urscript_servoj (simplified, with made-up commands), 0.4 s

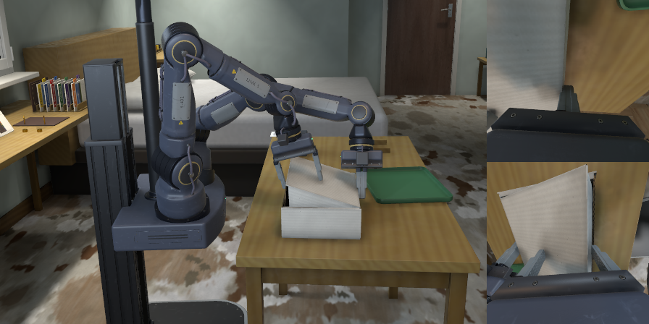R joints -39 9 -28 120 -29 45 -53, 403 -195 119, 25 -4 -97, -96 14 -25, 92. L joints -43 77 -36 37 42 74 -77, 565 -211 76, -6 -40 -91, 99 -14 0, 0. Torso joints 380. Base. Camera 256 -1703 643, -1 96 -30, 100 0 -4
right: servoj([-0.6812, 0.1656, -0.4916, 2.0958, -0.5014, 0.7804, -0.9272])
right: rq_move(43)
left: servoj([-0.7573, 1.3477, -0.6299, 0.6417, 0.7296, 1.3001, -1.3471])
left: rq_move(255)
set_torso([0.380])
set_base([0.000, 0.000, 0.0000])

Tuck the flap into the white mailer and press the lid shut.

right: servoj([-0.5795, 0.2742, -0.4640, 1.9806, -0.3019, 0.9225, -1.1192])
right: rq_move(45)
left: servoj([-0.7574, 1.3474, -0.6283, 0.6455, 0.7310, 1.2999, -1.3488])
set_base([0.000, 0.000, -0.0001])
